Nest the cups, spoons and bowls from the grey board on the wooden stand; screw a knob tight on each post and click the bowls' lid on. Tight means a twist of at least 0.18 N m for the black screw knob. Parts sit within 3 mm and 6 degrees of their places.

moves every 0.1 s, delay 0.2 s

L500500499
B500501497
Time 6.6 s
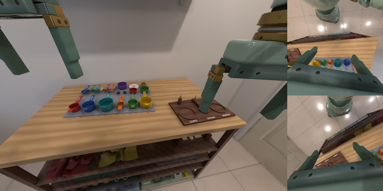C534 R547536286500600500401500515110e609502255 L455518294501600500401501515110e394497276

R500499499 B502505488
L500499500 B504510476
B505514465
B506517454
B508521444
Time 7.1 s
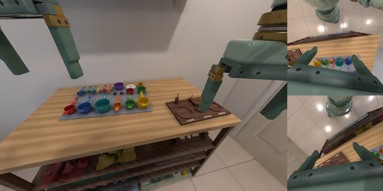C534 R547536286500600500401500515110e609502256 L455518294501600500401501515110e394497274

B510525436
B511528430
B512529426
B513530422
B513530422
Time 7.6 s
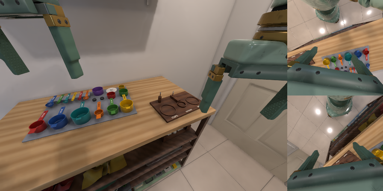C534 R547536286500600500401500515110e609502255 L455518294501600500401501515110e394497276

R500500500 B512529423
B511528427
B511527431
B510524438
B508521446
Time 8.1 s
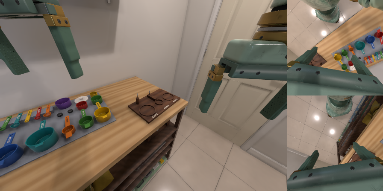C534 R546536286500600500401500515110e609502258 L455518294501600500401501515110e393497272

B506517457
B505513468
B503508480
hold
hold
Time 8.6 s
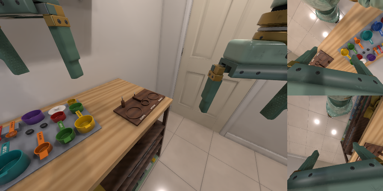C534 R547536286500600500401500515110e609502256 L455518294501600500401501515110e394497275

hold
hold
hold
L489507500500497500460
L477515500500492501460
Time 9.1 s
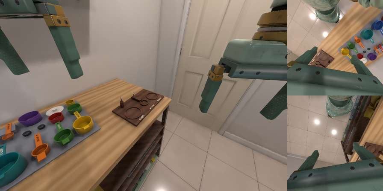C534 R547536286500600500401500515110e609502255 L455518294501600500401501515110e394497276

L469520500500481501460
L467521500500471500466
L471519500500467500500
L477516500500466500500
L480514500500466501500
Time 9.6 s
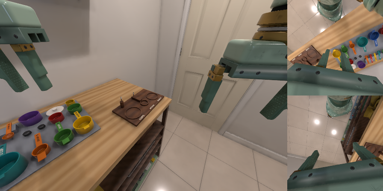C534 R547536286500600500401500515110e609502255 L441528294501600500403500477036e382508271

L480513500500466501500
L480513500500466500500
L480513500500466500500
L481513500500466501500
L481512500500466501500
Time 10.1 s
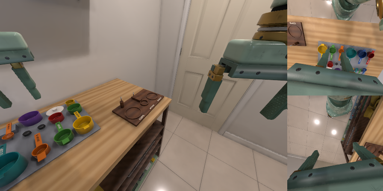C534 R547536286500600500401500515110e609502255 L431535295501600500432500427036e375515267

L481512500501466500500
L481513500501466500500
L481513500500466500500
L481513501500467500500
L482512501500468501500
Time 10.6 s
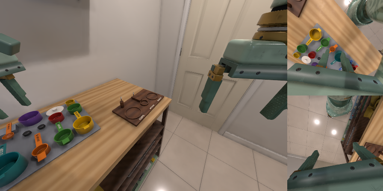C534 R547536286500600500401500515110e609502255 L419543295501600500496500400036e368526260

L488508500500477501500
L496503500
hold
hold
hold
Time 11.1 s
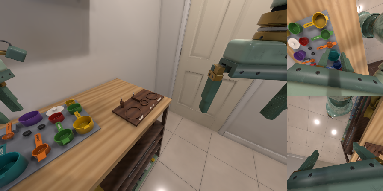C534 R547536286500600500401500515110e609502255 L414547296500600500529500404036e366529256

hold
L500500500
L500502501500498499500
L499505502499496498500
L498507503499494498500
L498510504499492497500
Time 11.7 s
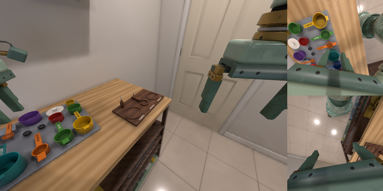C534 R546536286500600500401500515110e609502255 L414548296501600500530499405036e366530256

L498513504498490496500
L496515504497488496500
L495517505497486496500
L494519505497483495500
L492520504496481495500
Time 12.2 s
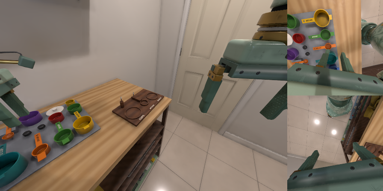C534 R546536286500600500401500515110e609502255 L412556299508600496549492413036e364536255

L490522503496478496500
L488523502495476496500e496516486
Re500498499 L486523500495474497500e496511481
Re500500499 L484522498495472498500e496506478
L481522497494470499500e497504475
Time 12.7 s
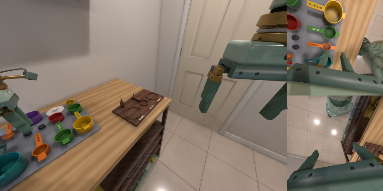C534 R547537287500600500401500515110e609502256 L406568301519598493579481441036e362545249

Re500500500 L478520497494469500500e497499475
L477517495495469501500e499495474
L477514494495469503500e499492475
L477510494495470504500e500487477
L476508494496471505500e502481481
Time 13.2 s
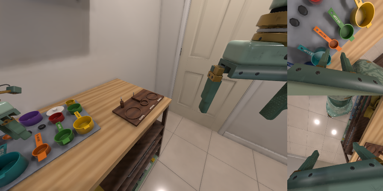C534 R547536286500600500401500515110e609502255 L395578299522597495597478495036e361544235

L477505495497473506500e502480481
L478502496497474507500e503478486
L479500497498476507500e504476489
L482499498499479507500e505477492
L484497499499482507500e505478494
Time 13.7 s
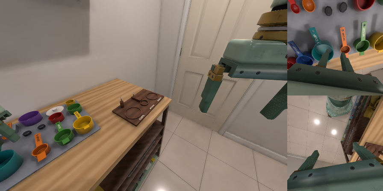C534 R546536286500600500401500515110e609502255 L382580297513599498589489545036e362533227

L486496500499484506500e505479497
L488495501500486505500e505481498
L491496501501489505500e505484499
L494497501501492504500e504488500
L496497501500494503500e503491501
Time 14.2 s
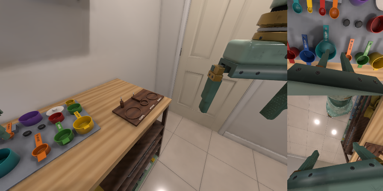C534 R547536286500600500401500515110e609502255 L375579297503600500573498568036e365522225

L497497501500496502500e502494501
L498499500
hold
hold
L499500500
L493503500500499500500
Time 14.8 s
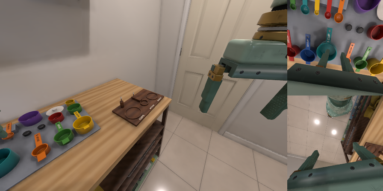C534 R546536286500600500401500515110e609502255 L374578297500600500569500573036e366519225

L485507500500498499500
L479510500501497499500
L476509501501496500500
L479506501
L485503500
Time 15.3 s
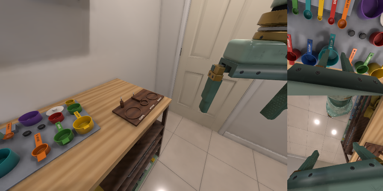C534 R547536286500600500401500515110e609502255 L367581297501600500566499575036e366520225

L491501500
hold
hold
hold
hold
L500505499
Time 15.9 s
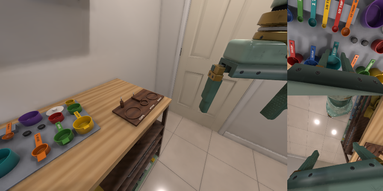C534 R546536286500600500401500515110e609502255 L361583298500600500565499576036e366520226

L499511499
L500514499499499500500
L500514499
L500511500
L500508500
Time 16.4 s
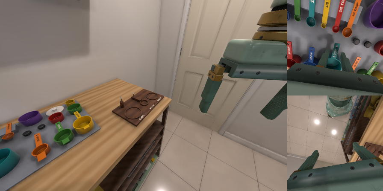C534 R546536286500600500401500515110e609502255 L361588298500600499564500577036e365521226

L501505499
hold
hold
hold
L500500500500500500464
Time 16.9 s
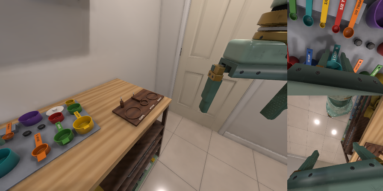C534 R546536286500600500401500515110e609502255 L361591298500600499564500576036e365522227

hold
hold
hold
L500495499
L500489499
L500481500
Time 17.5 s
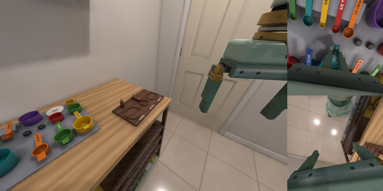C534 R546536286500600500401500515110e609502255 L361591298500600499564500576017e365522227

L500474500e502495497
L500472500e502495497
L500475500
L500482499500500500500
L500491499
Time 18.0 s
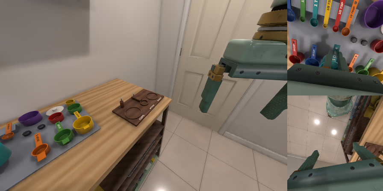C534 R546536286500600500401500515110e609502255 L361579298500600500564500577017e366520226

hold
hold
hold
Le496512500
L500499500e492523500
Le492526501
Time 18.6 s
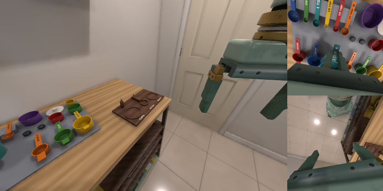C534 R546536286500600500401500515110e609502255 L361576297500600500564500577017e366518225

Le493526502
Le494525503
Le495524505
Le497520503
Le497520505
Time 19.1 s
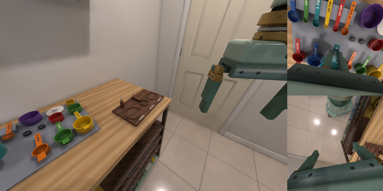C534 R547536286500600500401500515110e609502255 L361576298500600500564500577017e362534226

Le498518504
Le498517506
L499500499e499516504
Le499516506
L501500500500500501500e500514506
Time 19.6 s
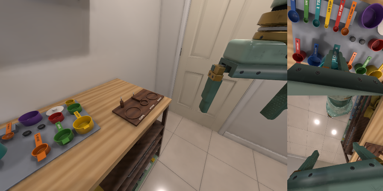C534 R547536286500600500401500515110e609502255 L361576298501600500564500577017e361542228

L510498505
L521499511
L535499519
L546500525
L552500529500499499500
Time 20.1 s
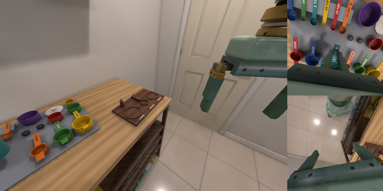C534 R546535285500600500401500516110e609501255 L365574299499600500564500577017e361545232

L554500530
L554500530500499499500e508489543
L555500530500498499500e512488546
L555499530501498499500e515489546
L555500531501498499500
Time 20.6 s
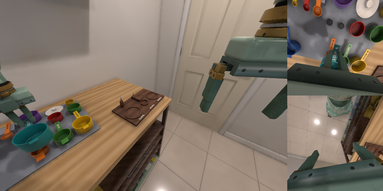C534 R546536286500600500401500515110e609501255 L395576317499600499563501578017e365542258

L555500531500498499500
L554500530500498499500
L555499530
L555499531501498500500
L555500531
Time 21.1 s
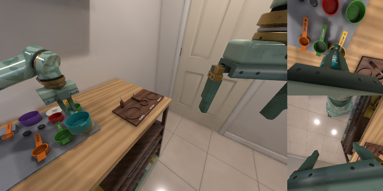C534 R546536286500600500401500515110e609502255 L424576333500600499560501580017e380538284

L555501531501499499500
L555501531
L554501531
L551501529
L545501525
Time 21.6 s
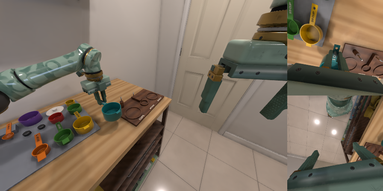C534 R546536286500600500401500515110e609502255 L451576348500600499558501581017e399537300

L534501519
L523500514
L512500508
L505500503
hold
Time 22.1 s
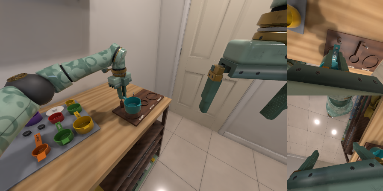C534 R546536286500600500401500515110e609502255 L473577360500600500558500581017e423536310

L500499500
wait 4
L500499499
hold
L500498499
hold
L500499499
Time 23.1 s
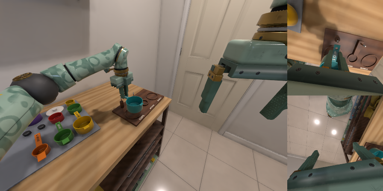C534 R547536286500600500401500515110e609502255 L473577361500600500558500581017e424536310

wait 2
L498500500
L497501501
L496502502
L496503503
L496503503
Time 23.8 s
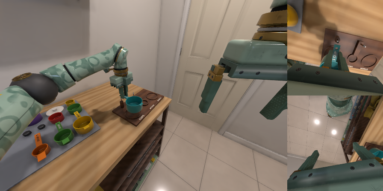C534 R547536286500600500401500515110e609502255 L473577361500600500558500581017e423536310

L496502503
L496501502
L497502501
L499503501
L500503500
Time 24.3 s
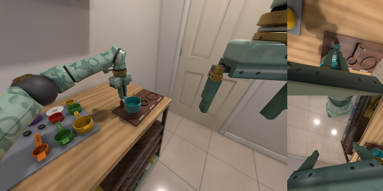C534 R546536286500600500401500515110e609502255 L471579363500600500558500581017e423537310

L500504499
L500504499
L500505499
L500504499
hold
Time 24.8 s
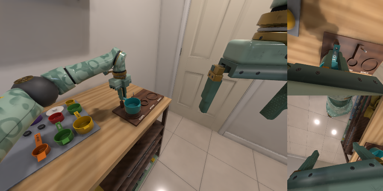C534 R547536286500600500401500515110e609502255 L471582363500600500558500581017e423539310

L500500500
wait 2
L500499499
hold
L500500500
L500501500500499500500
L500503499
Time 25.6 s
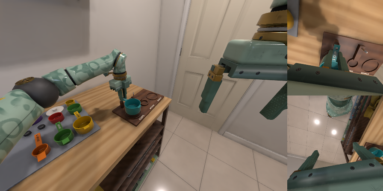C534 R546536286500600500401500515110e609502255 L471583363500600500558500581017e423539310

L500504499
L500504499
L500504499
L500504499
L500505500
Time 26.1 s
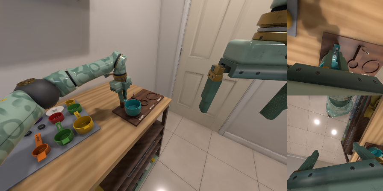C534 R546536286500600500401500515110e609502255 L471585363500600500558500582017e423540310

L500505500
L500504499
L500503499
L500504499
L500505499
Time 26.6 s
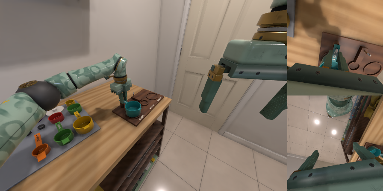C534 R546536286500600500401500515110e609502255 L471588363500600500558500582017e422542310

hold
L500501499
hold
hold
L500501499500500500519
hold
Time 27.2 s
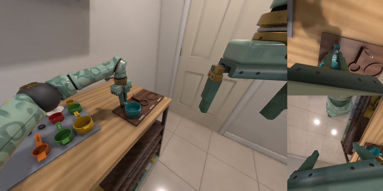C534 R546536286500600500401500515110e609502255 L471589363500600500558500582017e422543310

hold
L500499500
L500496500
L500485500
L497473498
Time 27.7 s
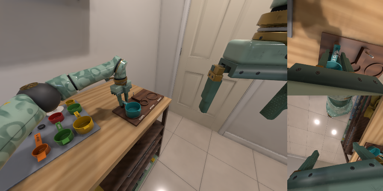C534 R547536286500600500401500515110e609502255 L471590363500600500558500582036e422543310

L484466493
L469468487500501500500
L454481481500502500500
L445494477500503500500
L441501475499504500500
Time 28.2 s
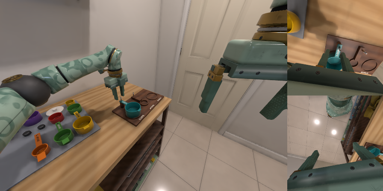C534 R546536286500600500401500515110e609502255 L464577361500600500558500581036e416536308

L441502475499505500500
L442504476499505500500
L443508476499505501500
L450513479499504501500
L459516483
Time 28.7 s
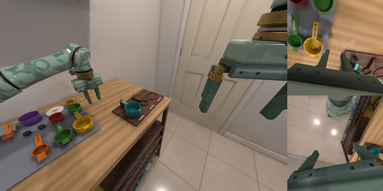C534 R547536286500600500401500515110e609502255 L431577348501600500565499576036e385537289

L470515487500501500500
L481511491
L490505495
L496502498
hold
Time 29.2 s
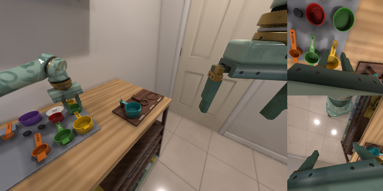C534 R547536286500600500401500515110e609502255 L414584341501600500567499574036e376541279

hold
hold
L501504499
L501510499
L501513499
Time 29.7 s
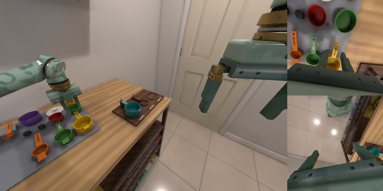C534 R546536286500600500401500515110e609502255 L414585340500600500567500574036e376541279

L501513500
L500510500
L500507500
L500504499
L500502499
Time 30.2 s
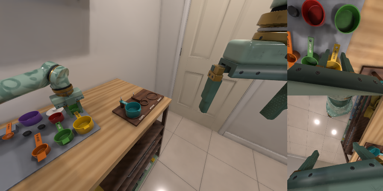C534 R546536286500600500401500515110e609502255 L414591340500600500567500574036e376543279

hold
hold
L500499500499500500464
hold
hold
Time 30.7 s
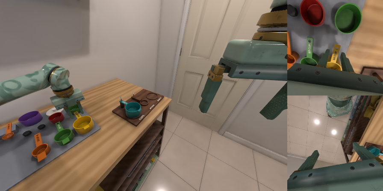C534 R547536286500600500401500515110e609502255 L414592340500600500567500574035e375544279

hold
L500497499
L500487499
L500475499
L500468499
L500469500
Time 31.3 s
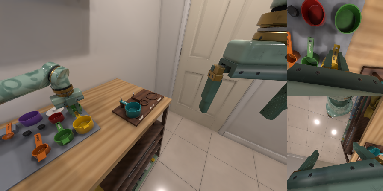C534 R547536286500600500401500515110e609502255 L414588340500600499567500574017e376542279

L500479500
hold
hold
hold
hold
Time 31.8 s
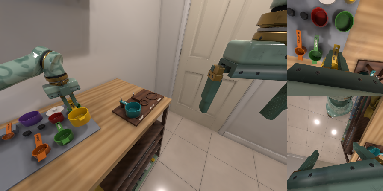C534 R546536286500600500401500515110e609502255 L414578340500600499567500574017e377538280

L513498504501500500500
L527496509
L542495514501498501500
L553495518500495500500
L560496520500494500500
L561498521501494499500
